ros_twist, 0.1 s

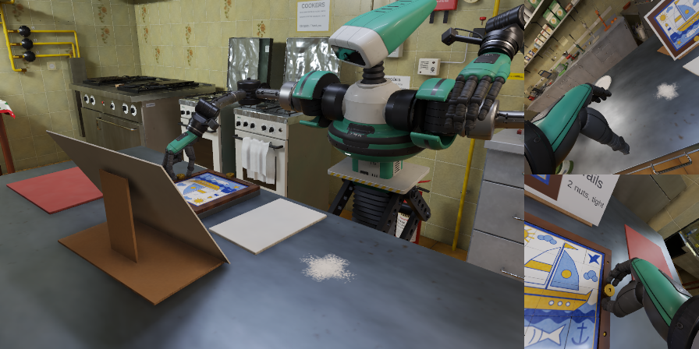R 489 -413 49, 1 -1 -100, 95 -32 1, 33, tips 15 22 124, 24 70 125, 6 71 126, -10 41 60, -22 40 54. L 379 366 307, 16 0 -99, -99 0 -16, 96, tips 15 12 123, 21 -106 124, 4 -106 125, -13 -107 122, -28 -104 102. Base. Camera 1163 598 468, -68 -65 -34, -69 72 -1

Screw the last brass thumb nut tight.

right_twist: {linear: {x: 0.000, y: 0.000, z: 0.000}, angular: {x: 0.05, y: 0.00, z: 1.57}}
right_gripper: {position: 0.034}
right_thumb: {thumb_x: 0.000, thumb_y: 0.000, thumb_z: 0.000}
right_index: {index_x: 0.000, index_y: 0.000, index_z: 0.000}
right_middle: {middle_x: 0.000, middle_y: 0.000, middle_z: 0.000}
right_ring: {ring_x: 0.000, ring_y: 0.000, ring_z: 0.000}
right_little: {little_x: 0.000, little_y: 0.000, little_z: 0.000}
left_twist: {linear: {x: 0.000, y: 0.000, z: 0.000}, angular: {x: 0.00, y: 0.00, z: 0.00}}
left_gripper: {position: 0.096}
left_thumb: {thumb_x: 0.000, thumb_y: 0.000, thumb_z: 0.000}
left_index: {index_x: 0.000, index_y: 0.000, index_z: 0.000}
left_middle: {middle_x: 0.000, middle_y: 0.000, middle_z: 0.000}
left_ring: {ring_x: 0.000, ring_y: 0.000, ring_z: 0.000}
left_little: {little_x: 0.000, little_y: 0.000, little_z: 0.000}
cmd_vel: {linear: {x: 0.000, y: 0.000}, angular: {z: 0.00}}
